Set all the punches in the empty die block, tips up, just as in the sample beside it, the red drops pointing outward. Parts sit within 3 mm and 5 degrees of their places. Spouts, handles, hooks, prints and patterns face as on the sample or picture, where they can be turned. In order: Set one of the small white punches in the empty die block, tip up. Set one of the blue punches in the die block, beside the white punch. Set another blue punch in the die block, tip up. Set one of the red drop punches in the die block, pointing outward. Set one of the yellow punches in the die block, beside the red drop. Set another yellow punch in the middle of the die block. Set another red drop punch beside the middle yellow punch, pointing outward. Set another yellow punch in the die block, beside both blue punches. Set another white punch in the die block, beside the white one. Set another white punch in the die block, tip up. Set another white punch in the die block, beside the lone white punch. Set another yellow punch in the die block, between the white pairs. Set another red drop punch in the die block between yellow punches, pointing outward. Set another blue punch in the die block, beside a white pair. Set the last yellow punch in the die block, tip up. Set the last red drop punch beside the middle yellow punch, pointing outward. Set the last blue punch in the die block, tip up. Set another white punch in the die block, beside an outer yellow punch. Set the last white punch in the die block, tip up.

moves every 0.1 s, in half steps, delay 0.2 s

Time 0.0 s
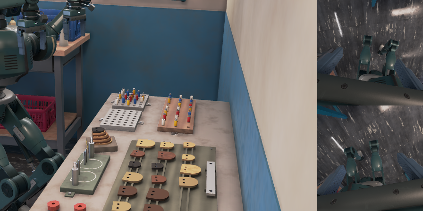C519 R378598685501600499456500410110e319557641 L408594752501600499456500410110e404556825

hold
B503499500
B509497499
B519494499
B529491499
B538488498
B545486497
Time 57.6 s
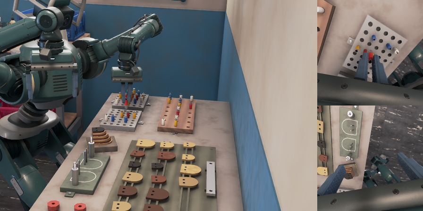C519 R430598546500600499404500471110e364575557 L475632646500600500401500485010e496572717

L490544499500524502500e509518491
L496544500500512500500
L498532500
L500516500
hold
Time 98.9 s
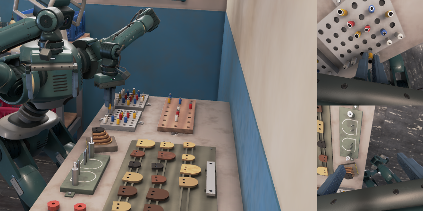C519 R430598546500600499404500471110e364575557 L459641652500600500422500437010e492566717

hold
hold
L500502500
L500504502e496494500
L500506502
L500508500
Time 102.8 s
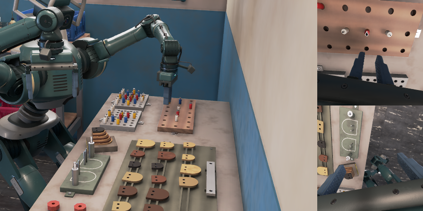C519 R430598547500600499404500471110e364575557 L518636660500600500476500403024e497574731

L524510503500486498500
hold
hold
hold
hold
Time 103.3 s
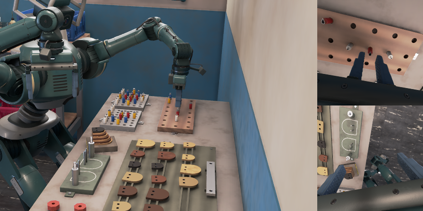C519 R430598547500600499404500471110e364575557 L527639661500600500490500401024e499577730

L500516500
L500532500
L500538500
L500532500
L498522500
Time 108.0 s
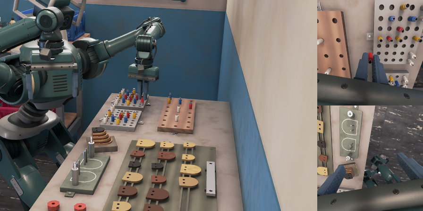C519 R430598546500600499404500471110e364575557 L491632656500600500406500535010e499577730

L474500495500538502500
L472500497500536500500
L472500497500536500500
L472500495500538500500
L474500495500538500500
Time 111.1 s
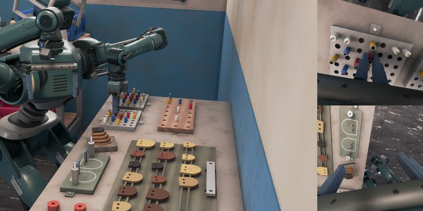C519 R430598546500600499404500471110e364575557 L466646652500600500510500600010e502586717

L500508500
L500508500
hold
hold
L500500500
hold
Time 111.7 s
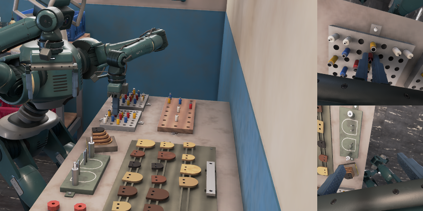C519 R430598547500600499404500471110e364575557 L466647652500600500510500600010e502587717

hold
hold
L500500500500500500514
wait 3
L500492500
L500476500
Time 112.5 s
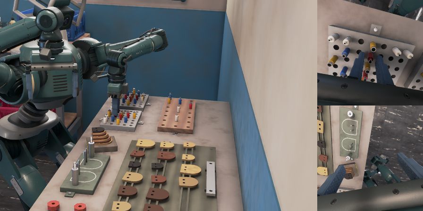C519 R430598547500600499404500471110e364575557 L466647652500600500510500600024e502587717

L502460502
L509454509
L519458523
L535474543
L551486559e502508583
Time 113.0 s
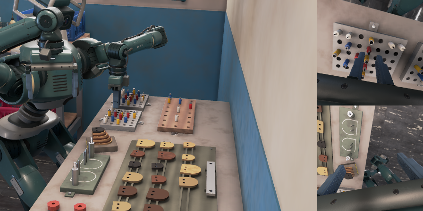C519 R430598546500600499404500471110e364575557 L468639654500600500510500600024e502584719

L564496572e496514594
L569500579
L569502581500500500500
L571502581
L571500581
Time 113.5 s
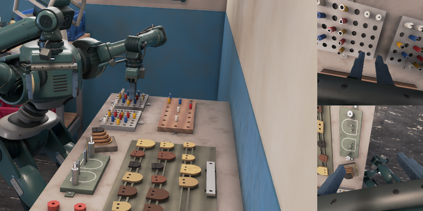C519 R430598547500600499404500471110e364575557 L483636671500600500510500600024e502587741

L571500581e468522581
L571500581
L571500581
L571502579
L567502577
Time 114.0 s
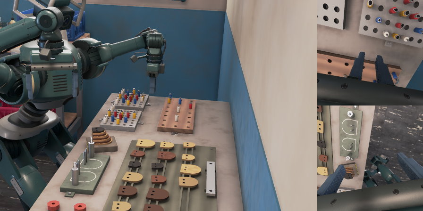C519 R430598547500600499404500471110e364575557 L503636694500600500510500600024e495595765

L560506570
L549508556
L534512538
L520510521
L509506509
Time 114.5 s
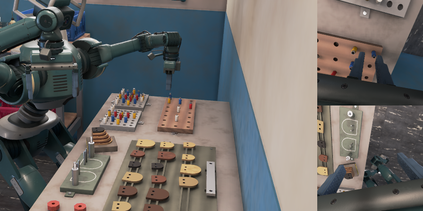C519 R430598547500600499404500471110e364575557 L519638712499600500509500600024e488601776

hold
hold
L498516498
L498532498
L498536500
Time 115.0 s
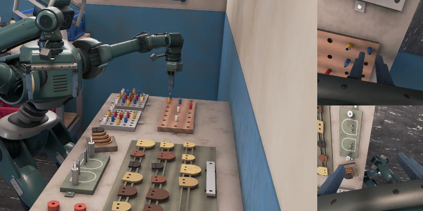C519 R430598547500600499404500471110e364575557 L521639714500600500509500600024e487603778

L498530502
L500520500
L500512500
hold
L500502500
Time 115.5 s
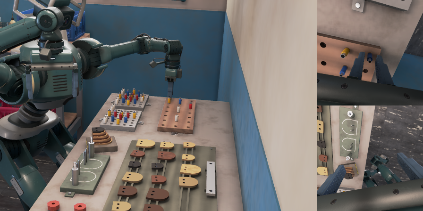C519 R430598547500600499404500471110e364575557 L520647714500600500509500600024e486605779

L500500500498500500483
hold
hold
hold
hold
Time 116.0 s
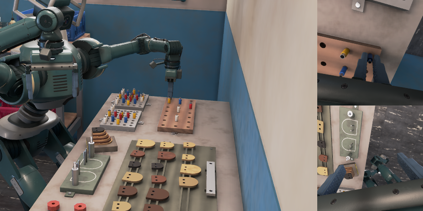C519 R430598547500600499404500471110e364575557 L520647714500600500509500600011e486605779

hold
L500498500e500492498
L500484500
L500468498
L495452493
L489444489
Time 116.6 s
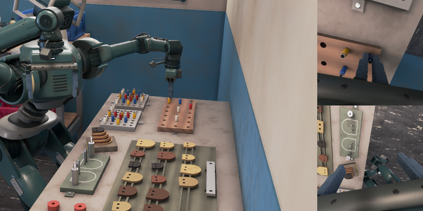C519 R430598547500600499404500471110e364575557 L520646714500600500509500600010e486604779

L475446475
L461458461502500500500
L444478447
L431494437e520476470
L426500432e523474463
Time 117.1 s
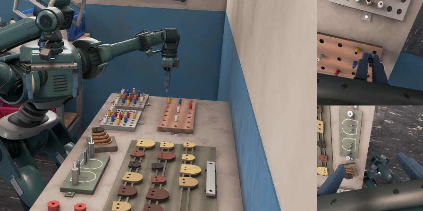C519 R430598547500600499404500471110e364575557 L515633708500600500509500600010e488600775

L426500430e526474455
L426502430e527472447
L426500430
L428500431
L428500431
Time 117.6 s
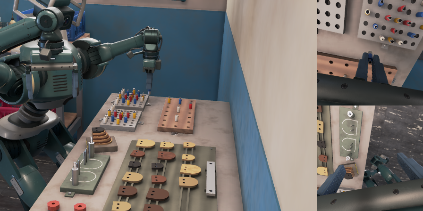C519 R430598546500600499404500471110e364575557 L495632690500600500510500600010e495593763

L428500433e518466418
L430502433e513464415
L439508442
L451516454
L467532470
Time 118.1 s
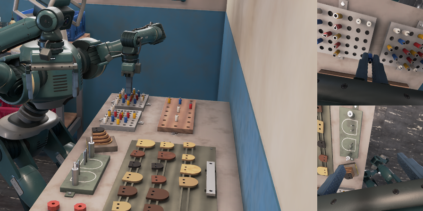C519 R430598547500600499404500471110e364575557 L475633672500600500510500600010e500584742

L482544484
L495542495
L498532498
L500518500
hold
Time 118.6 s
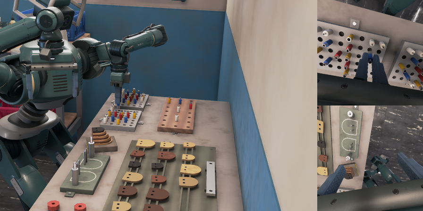C519 R430598547500600499404500471110e364575557 L467641665500600500510500600010e502585731

hold
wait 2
L500500500
L500504500
L500506500
L500508500
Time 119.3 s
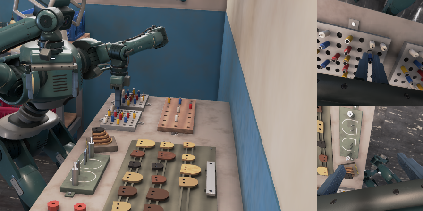C519 R430598547500600499404500471110e364575557 L467644664500600500510500600010e503586730

L500508500
L500510500
L500510500e498496498
L500508500
L500508500
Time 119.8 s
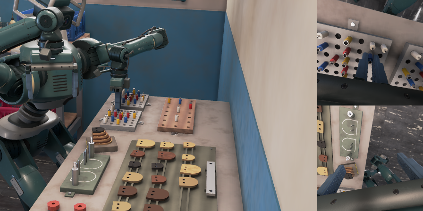C519 R430598547500600499404500471110e364575557 L467646664500600500510500600010e503587730

L500508500
hold
hold
L500500500500500500514
hold
hold
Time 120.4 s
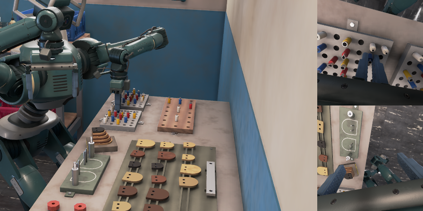C519 R430598547500600499404500471110e364575557 L467647664500600500510500600010e503587730

hold
L500496500
L500480500
L502462500
L507454505
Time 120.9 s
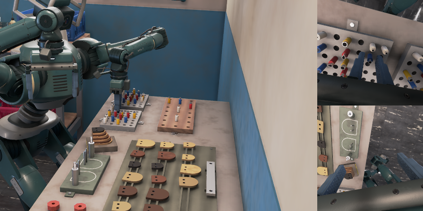C519 R430598547500600499404500471110e364575557 L467647664500600500510500600024e503587730

L517456512
L535468525
L554482537
L569494549e491520571
L574500553e487522575
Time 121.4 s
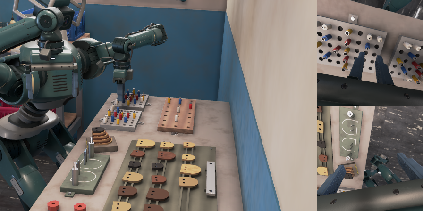C519 R430598546500600499404500471110e364575557 L471637667500600500510500600024e501584736

L578502556e483524572
L580502556
L580502556
L580502556
L579500558
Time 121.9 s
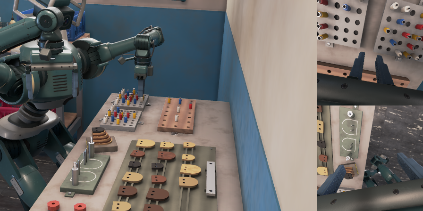C519 R430598547500600499404500471110e364575557 L492636681500600500510500600024e498591755

L578500556
L571504549
L559508542e487508523
L542512531e490502515
L526512519
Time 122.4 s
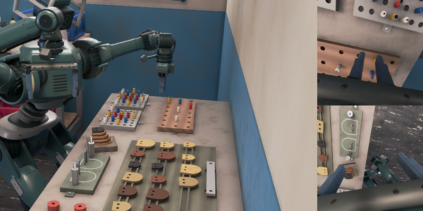C519 R430598547500600499404500471110e364575557 L513637696499600500510500600024e494597767

L513508508
hold
hold
hold
hold
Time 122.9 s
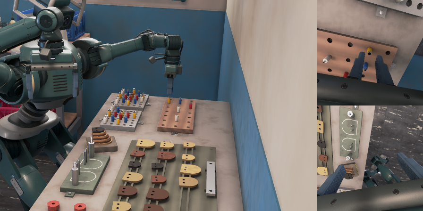C519 R430598547500600499404500471110e364575557 L519639701500600500510500600024e492598769

L498516500
L498532500
L498536500
L500530500
L500520500
L500512500
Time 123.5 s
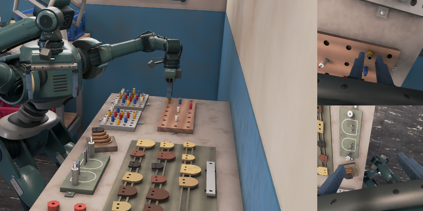C519 R430598547500600499404500471110e364575557 L519644701500600500510500600024e492600770

hold
hold
L500500500500500500483
hold
hold
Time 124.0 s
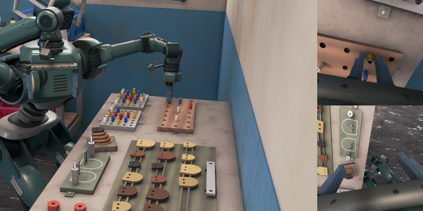C519 R430598547500600499404500471110e364575557 L519647701500600500510500600024e492601770

hold
L500498500
L500484500
L498468500
L495452495
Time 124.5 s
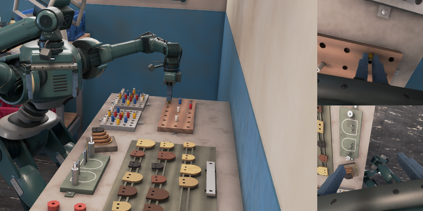C519 R430598547500600499404500471110e364575557 L519647701500600500510500600010e492601770

L485442488
L468446478
L450458466
L431478451e511474473
L417494441e515472464
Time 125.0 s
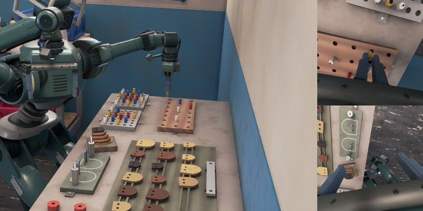C519 R430598547500600499404500471110e364575557 L515635698500600500510500600010e493597768

L411500439e518474456
L411502437e521474446
L411502437e520472438
L413502439e519472432
L426508449e514476435
